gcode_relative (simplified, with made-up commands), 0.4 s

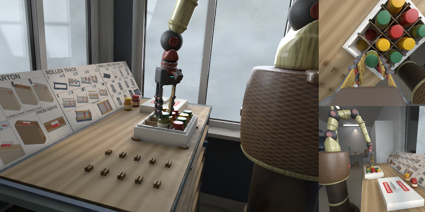R 479 158 136, 6 -5 -100, -58 -82 1, 40. Base. Camera 102 972 395, 43 -87 -26, -89 -46 6

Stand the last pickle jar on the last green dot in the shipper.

G91 G1 X-0.4 Y-0.5 Z-28.5 A0.0 B0.0 C0.0 S31.7
